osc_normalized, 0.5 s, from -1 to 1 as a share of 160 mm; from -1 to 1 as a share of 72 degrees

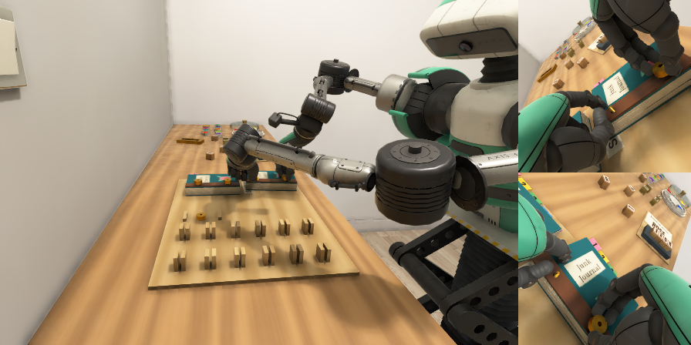R 450 -233 53, 0 0 -100, 29 -96 0, 13, tips 16 32 124, 24 61 125, 6 59 123, -10 43 56, -22 42 51. L 559 -203 23, -2 -26 -97, 8 96 -26, 0, tips 33 -78 95, 29 -110 121, 5 -40 64, -10 -37 58, -22 -38 54. Base. Camera 626 558 330, -12 -94 -32, -99 11 3

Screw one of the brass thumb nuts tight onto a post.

[0.007, 0.002, -0.003, 0.000, 0.000, 0.000, 0.58, -0.014, -0.113, 0.030, 0.009, 0.056, 0.013, 0.002, 0.059, 0.015, 0.000, 0.000, 0.000, 0.000, 0.000, 0.000, 0.000, 0.000, 0.000, 0.000, 0.000, 0.000, 1.00, 0.000, 0.000, 0.000, 0.000, 0.000, 0.000, 0.000, 0.000, 0.000, 0.000, 0.000, 0.000, 0.000, 0.000, 0.000, 0.000, 0.000, 0.000]
